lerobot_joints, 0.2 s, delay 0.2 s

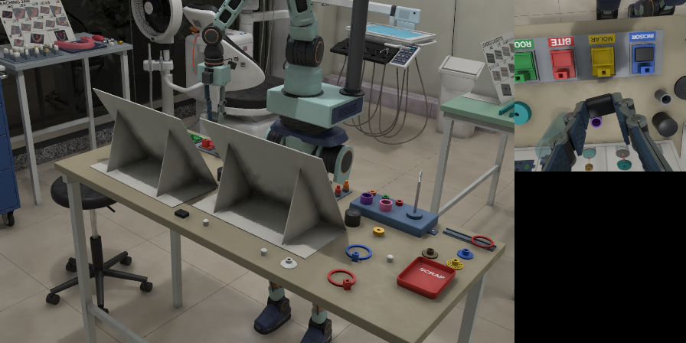R joints -14 18 -52 137 26 35 -69, 294 -171 1013, 0 1 -100, -19 98 1, 35. Torso joints 454. Base. Camera 1662 1149 1676, -70 -58 -41, -64 76 3
{"j1.pos": -14.5, "j2.pos": 17.9, "j3.pos": -52.0, "j4.pos": 137.0, "j5.pos": 25.7, "j6.pos": 35.0, "j7.pos": -68.7, "grip.pos": 25, "t1.pos": 453.9, "forward.pos": 0.0, "left.pos": 0.0, "turn_left.pos": 0.0}

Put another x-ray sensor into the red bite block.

{"j1.pos": 8.4, "j2.pos": 26.0, "j3.pos": -41.9, "j4.pos": 139.3, "j5.pos": 40.4, "j6.pos": 26.5, "j7.pos": -85.8, "grip.pos": 18, "t1.pos": 453.9, "forward.pos": 0.0, "left.pos": 0.2, "turn_left.pos": 0.0}
